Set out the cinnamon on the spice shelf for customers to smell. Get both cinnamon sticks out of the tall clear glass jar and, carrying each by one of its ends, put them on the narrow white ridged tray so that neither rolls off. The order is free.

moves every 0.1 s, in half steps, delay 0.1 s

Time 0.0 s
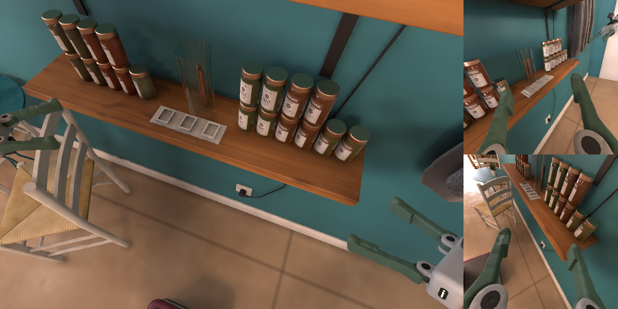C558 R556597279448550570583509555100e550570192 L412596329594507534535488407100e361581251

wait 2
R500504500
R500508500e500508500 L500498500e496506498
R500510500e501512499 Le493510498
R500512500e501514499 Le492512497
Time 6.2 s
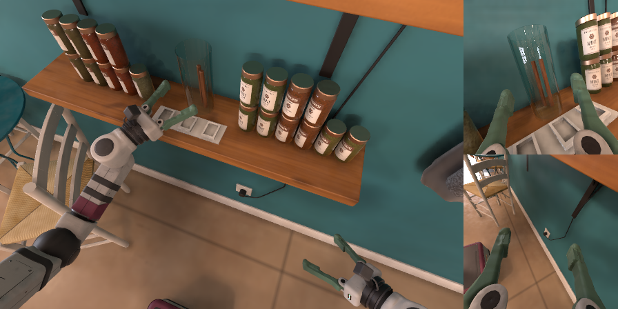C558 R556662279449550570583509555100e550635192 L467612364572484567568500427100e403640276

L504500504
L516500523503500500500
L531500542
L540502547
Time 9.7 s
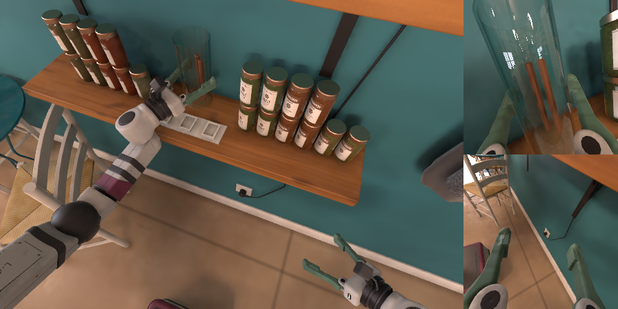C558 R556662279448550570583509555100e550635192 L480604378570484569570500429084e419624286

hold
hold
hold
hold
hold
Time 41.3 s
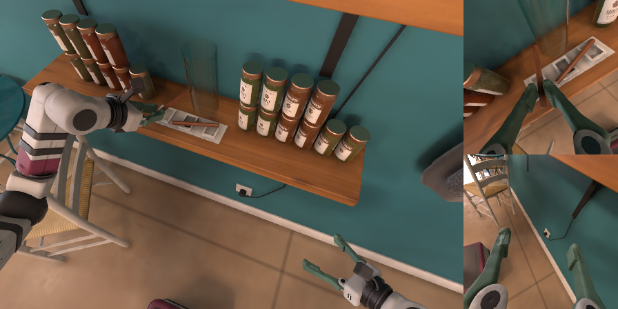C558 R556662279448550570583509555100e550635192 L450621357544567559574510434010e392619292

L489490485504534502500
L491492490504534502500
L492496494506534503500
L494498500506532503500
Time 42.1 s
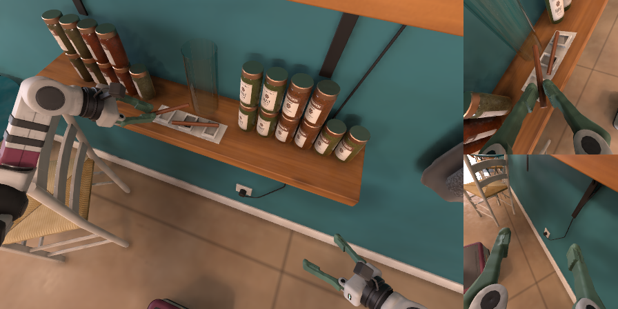C558 R556662279449550570583509555100e550635192 L448619355566566536532519407010e384615292

L508504517507532505500
L512508519507532505500
L513510518507532505500
L513516518505528506500
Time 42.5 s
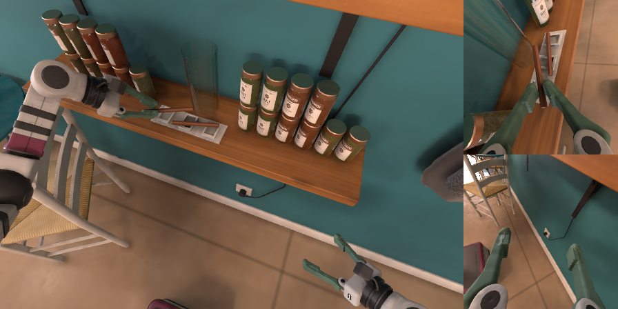C558 R556662279449550570583509555100e550635192 L450621359572566521507523403010e389609296

L511524512501522504500
L507528505498514504500
L501518501497506503500
L499506501
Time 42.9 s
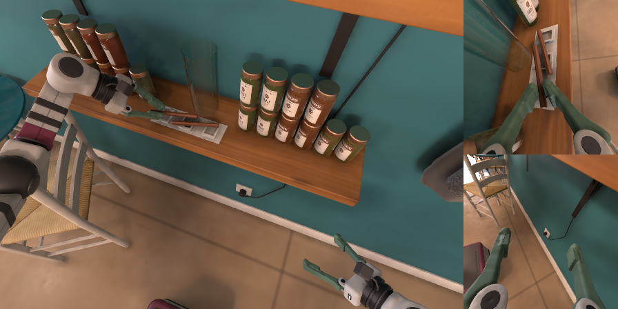C558 R556662279449550570583509555100e550635192 L452626361573568510492523403010e397601299

hold
hold
L501506499501496501500
L501510499500490500500
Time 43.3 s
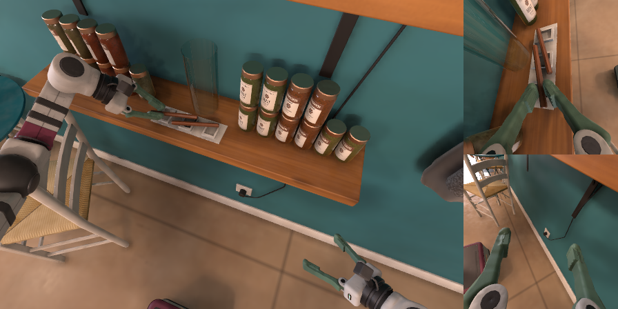C558 R556662279449550570583509555100e550635192 L452626361572568510492523403010e397600299

L501512499
L500510500
L500508500
L500506500
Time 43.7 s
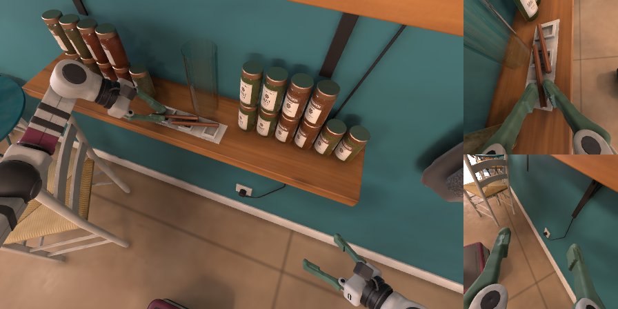C558 R556662279448550570583509555100e550635192 L452629361572568513496523403010e396604298

L501504499
L500504500500500500510
L500502500500500500509
hold
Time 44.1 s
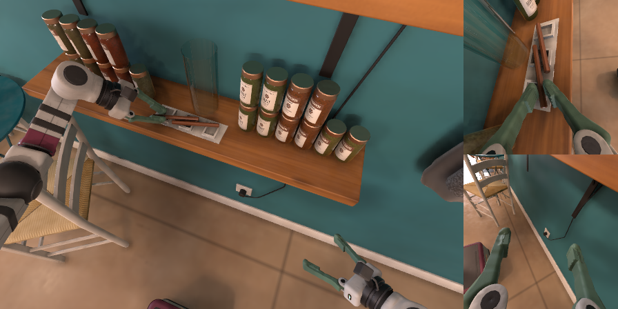C558 R556662279448550570583509555100e550635192 L452629361572568513496523403010e396604298

hold
hold
hold
hold
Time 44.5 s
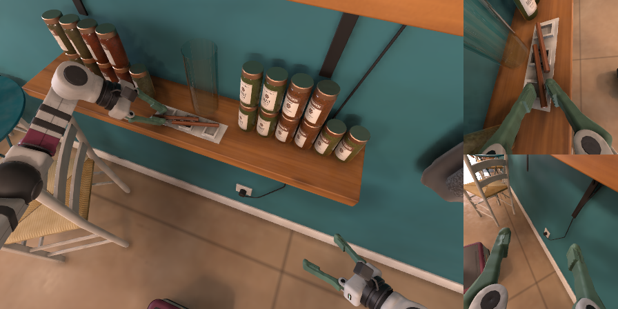C558 R556662279449550570583509555100e550635192 L452630361572568513496523403019e396605298

L499484496
L496470490
L485466481497492497500
L473470473493482495540
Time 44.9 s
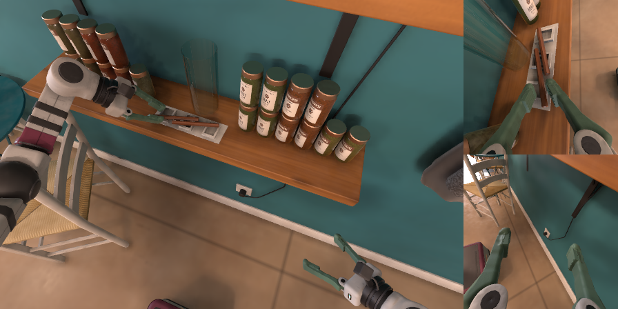C558 R556662279448550570583509555100e550635192 L451625359572568514497523403019e395604298

L464474463489476494540
L458476454486472491540
L459478449488472490540
L459478446489472491540
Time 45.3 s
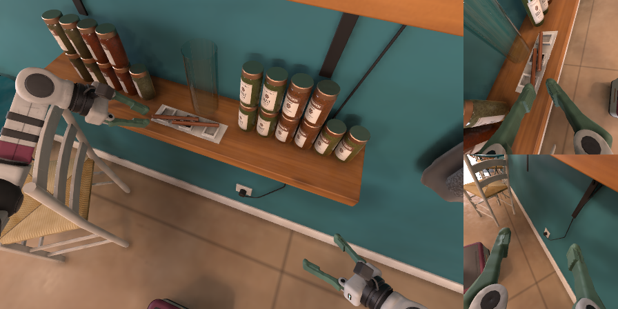C558 R556662279448550570583509555100e550635192 L443620351572566523517515403024e383612293

L459478443488472492540
L460478442488472492534
L462480440488472492500
L466482445489474494500
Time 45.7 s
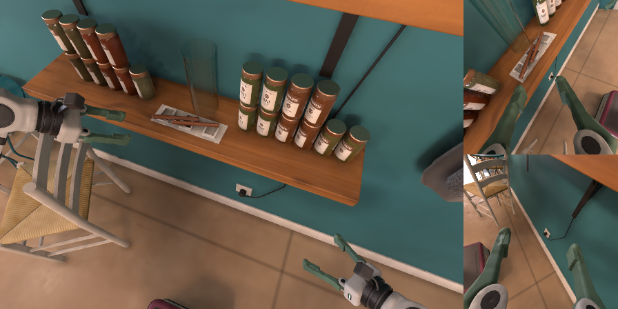C558 R556662279448549570583509555100e550635192 L434615338569564534539506408058e366615286

L479488465492486497500
hold
L501500501499500499500
hold
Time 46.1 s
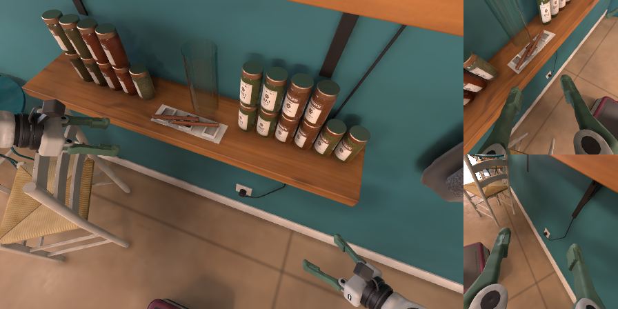C558 R556662279448550570583509555100e550635192 L431613332567564537548501412070e357612281

hold
hold
hold
hold
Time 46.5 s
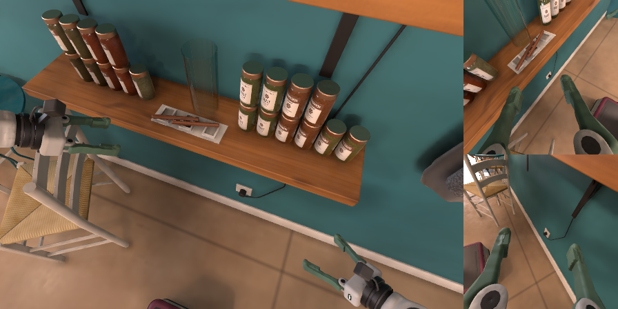C558 R556662279449550570583509555100e550635192 L431613332567564537548500412070e357612281

L500500500
hold
hold
hold
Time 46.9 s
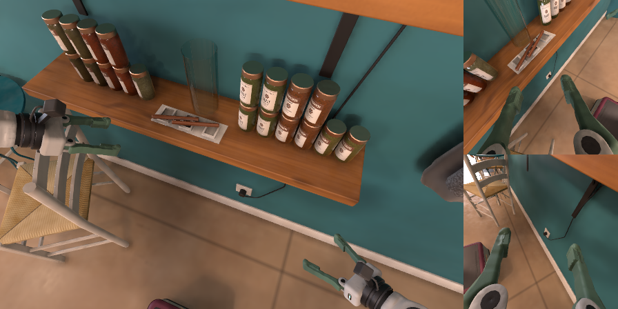C558 R556662279449550570583509555100e550635192 L431613332567564537548500412070e357612281

hold
hold
hold
hold
